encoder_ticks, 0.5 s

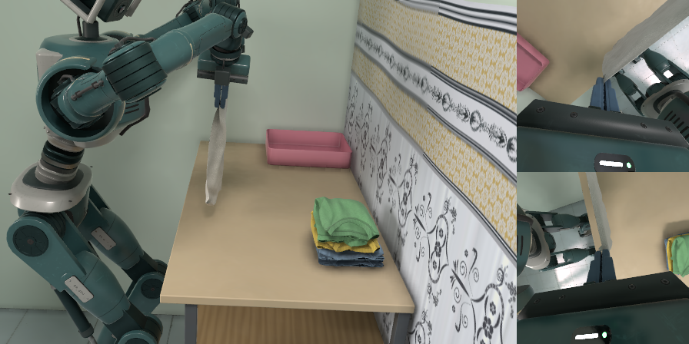R joints 129 55 -100 116 -47 81 -24, 346 -140 326, -5 39 -92, 100 -5 -8, 2. L joints 119 39 -84 113 119 -98 -158, 354 111 322, 4 -6 -100, -83 -55 0, 2. Torso joints 340. Base. Camera 341 -1385 646, 8 93 -37, 100 -6 6
3516,2671,911,3367,1516,2974,1770,2,3396,2487,1088,3336,3399,935,255,2,340,0,0,2048

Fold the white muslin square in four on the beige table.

3507,2699,916,3380,1515,2954,1762,0,3397,2490,1088,3338,3398,933,257,0,340,0,0,2048
